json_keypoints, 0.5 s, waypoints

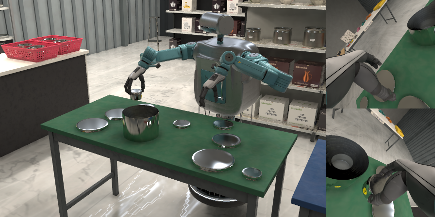R 631 -149 197, -1 0 -100, 98 -18 -1, 63, tips 15 8 125, 21 86 126, 4 87 125. L 534 300 230, 0 1 -100, -100 0 0, 87, tips 15 4 125, 21 -98 126, 4 -98 125. Base. Camera 1753 1317 803, -63 -69 -36, -74 67 -1
{"right": {"points": [631.3, -149.3, 316.5, 589.8, -141.7, 196.8, 671.6, -156.3, 196.3], "thumb": [15.3, 8.4, 124.7], "index": [21.3, 86.2, 125.7], "middle": [4.0, 86.8, 125.2]}, "left": {"points": [533.5, 298.9, 349.8, 480.3, 299.7, 229.7, 587.1, 299.4, 229.8], "thumb": [15.1, 4.0, 124.6], "index": [21.2, -98.0, 125.7], "middle": [4.1, -97.7, 125.4]}, "base": [0.0, 0.0, 0.000]}

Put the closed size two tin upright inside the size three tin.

{"right": {"points": [690.1, -47.7, 328.7, 656.7, -50.4, 208.5, 725.0, -44.4, 208.9], "thumb": [16.3, 19.4, 123.6], "index": [21.0, 80.0, 125.7], "middle": [4.1, 82.4, 124.6]}, "left": {"points": [533.7, 299.3, 349.7, 480.3, 300.0, 229.7, 587.4, 299.7, 229.8], "index": [21.2, -97.9, 125.9], "middle": [4.1, -97.5, 125.4]}, "base": [-0.2, 0.1, 0.000]}
